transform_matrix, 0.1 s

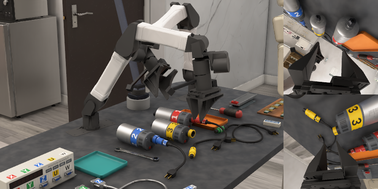R 446 -130 103, 14 7 -99, -98 16 -13, 33. L 214 -75 116, 81 -9 -57, -16 92 -36, 75. Camera 1443 -1304 661, -70 65 -30, 68 74 -1
right matrix: -0.149 -0.979 0.141 0.446 -0.985 0.159 0.066 -0.130 -0.087 -0.129 -0.988 0.103; gripper: 0.033
left matrix: -0.560 -0.155 0.814 0.214 -0.386 0.918 -0.090 -0.075 -0.733 -0.364 -0.574 0.116; gripper: 0.075

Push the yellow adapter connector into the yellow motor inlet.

right matrix: 0.071 -0.992 0.105 0.467 -0.987 -0.055 0.154 -0.153 -0.147 -0.115 -0.983 0.103
left matrix: -0.576 -0.129 0.807 0.244 -0.387 0.913 -0.131 -0.103 -0.720 -0.388 -0.576 0.125
